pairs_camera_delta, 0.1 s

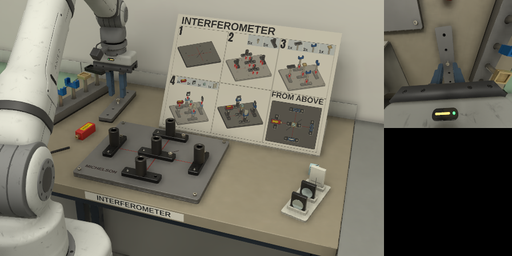R -209 -101 1412, -1 86 50, -95 -16 26, 23. Base. Camera 670, 1 -87 -50

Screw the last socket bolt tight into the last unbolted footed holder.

position x=+1 y=+4 z=+2 rotation rx=+0.0 ry=+0.1 rz=+0.1 | base forward=+0 left=+0 turn_left=+0.0
